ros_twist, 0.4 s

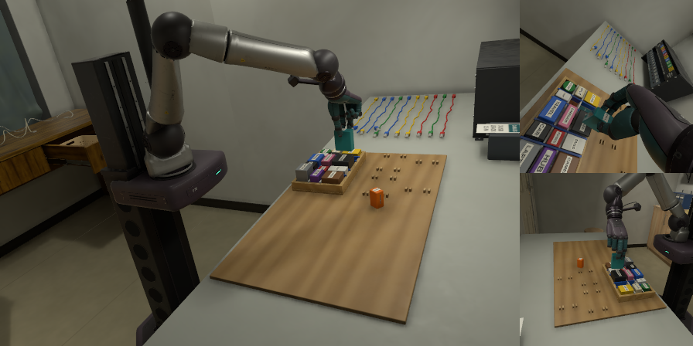R 510 239 932, 0 2 -100, 8 100 2, 19, tips 15 32 125, 22 67 127, 3 65 128, -10 40 66, -21 39 60. Base. Camera 861 -785 1300, -49 77 -40, 87 47 -17

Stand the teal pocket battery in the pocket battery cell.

twist: {linear: {x: -0.013, y: 0.076, z: -0.070}, angular: {x: 0.01, y: -0.01, z: 0.25}}
gripper: {position: 0.004}
thumb: {thumb_x: 0.000, thumb_y: 0.000, thumb_z: 0.000}
index: {index_x: 0.000, index_y: 0.000, index_z: 0.000}
middle: {middle_x: 0.000, middle_y: 0.000, middle_z: 0.000}
ring: {ring_x: 0.000, ring_y: 0.000, ring_z: 0.000}
little: {little_x: 0.000, little_y: 0.000, little_z: 0.000}
cmd_vel: {linear: {x: 0.000, y: 0.000}, angular: {z: 0.000}}
